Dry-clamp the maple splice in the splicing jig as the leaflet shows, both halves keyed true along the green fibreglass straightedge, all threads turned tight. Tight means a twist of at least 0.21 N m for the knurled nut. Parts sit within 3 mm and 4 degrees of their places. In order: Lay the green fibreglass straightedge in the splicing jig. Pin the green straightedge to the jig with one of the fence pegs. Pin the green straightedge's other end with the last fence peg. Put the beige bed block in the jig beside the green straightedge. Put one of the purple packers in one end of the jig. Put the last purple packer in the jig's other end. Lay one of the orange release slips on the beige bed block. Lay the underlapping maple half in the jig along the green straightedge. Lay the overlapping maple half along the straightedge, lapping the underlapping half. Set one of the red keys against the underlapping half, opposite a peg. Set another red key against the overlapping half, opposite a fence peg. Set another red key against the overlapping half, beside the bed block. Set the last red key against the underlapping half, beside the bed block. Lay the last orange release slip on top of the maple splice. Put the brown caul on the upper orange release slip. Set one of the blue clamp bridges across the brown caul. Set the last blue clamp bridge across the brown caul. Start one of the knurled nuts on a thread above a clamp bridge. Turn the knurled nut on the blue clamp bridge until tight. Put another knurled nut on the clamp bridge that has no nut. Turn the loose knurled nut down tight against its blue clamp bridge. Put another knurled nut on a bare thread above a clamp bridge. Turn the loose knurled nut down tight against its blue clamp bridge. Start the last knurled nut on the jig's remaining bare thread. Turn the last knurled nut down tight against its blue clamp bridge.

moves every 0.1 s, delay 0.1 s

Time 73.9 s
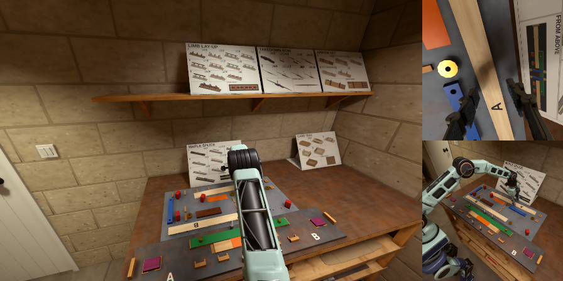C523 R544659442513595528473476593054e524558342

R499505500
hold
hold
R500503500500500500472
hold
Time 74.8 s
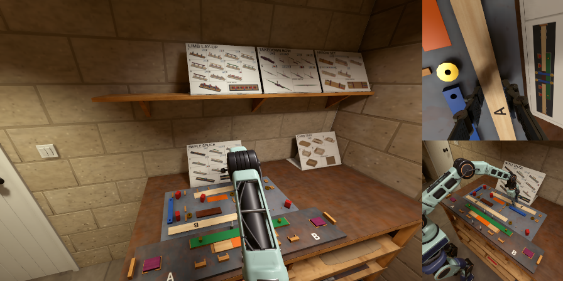C523 R544662442513595528473477593037e524560343

R500495501
R500483501
R499468499500499500500
R497455496499497499500
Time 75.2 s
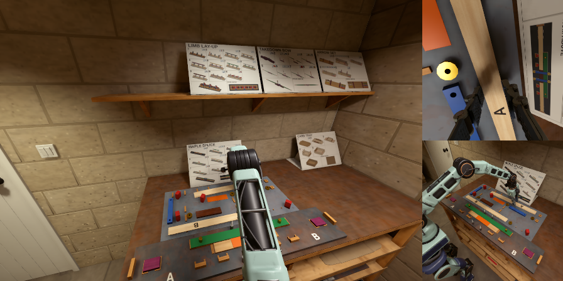C523 R544659442513595528473476593036e524558342

R493459490498492498500
R489473484496486498500
R487489480495483498500
R487497479496483497500
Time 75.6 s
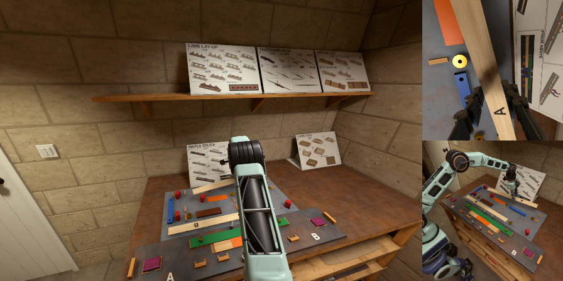C523 R541643438512595527461479590036e523548336

R486500478496483497500
R485500478495482498500
R486500479495482498500
R487501479496483498500
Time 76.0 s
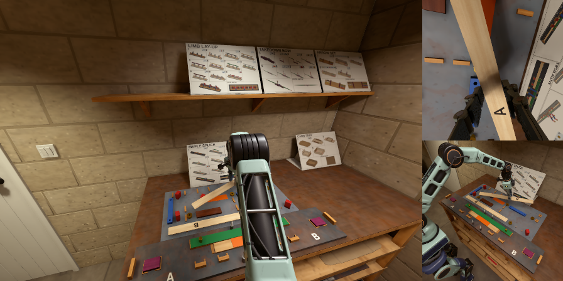C523 R535643429509597524438486577036e523541331

R487501478496483498500
R486500479496482498500
R486500479497482499500
R486500479497483499500
